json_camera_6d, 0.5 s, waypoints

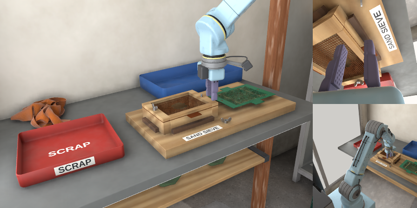R 167 -25 790, 7 91 40, 22 38 -90, 27. Camera 1230, -7 -91 -40
{"arm": {"position": [0.167, -0.025, 0.790], "rotation": [0.974, -0.148, 0.171, 0.215, 0.376, -0.901], "gripper": 0.027}}

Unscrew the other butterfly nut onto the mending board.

{"arm": {"position": [0.041, -0.029, 0.796], "rotation": [0.895, 0.119, -0.430, -0.441, 0.384, -0.812], "gripper": 0.027}}
